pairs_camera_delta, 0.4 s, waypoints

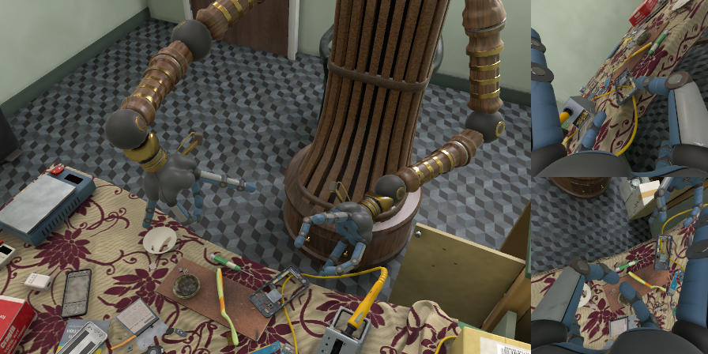R -157 82 1074, 43 63 65, 2 71 -70, 7, tips 0 -13 163, 146 0 157, 0 13 163, -146 0 157. L 123 195 1103, -75 57 -33, -64 -54 55, 85, tips 0 52 178, 146 0 158, 0 -52 179, -146 0 158. Camera 972, -1 -70 -71

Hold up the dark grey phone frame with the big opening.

R: position x=+0 y=+0 z=+0 grip=+1 thumb thumb_x=+0 thumb_y=+0 thumb_z=+0 index index_x=+0 index_y=+0 index_z=+0 middle middle_x=+0 middle_y=+0 middle_z=+0 ring ring_x=+0 ring_y=+0 ring_z=+0 | L: position x=-37 y=+49 z=+4 rotation rx=+0.5 ry=-0.3 rz=-0.3 grip=+1 thumb thumb_x=+0 thumb_y=+0 thumb_z=+0 index index_x=+0 index_y=+0 index_z=+0 middle middle_x=+0 middle_y=+0 middle_z=+0 ring ring_x=+0 ring_y=+0 ring_z=+0
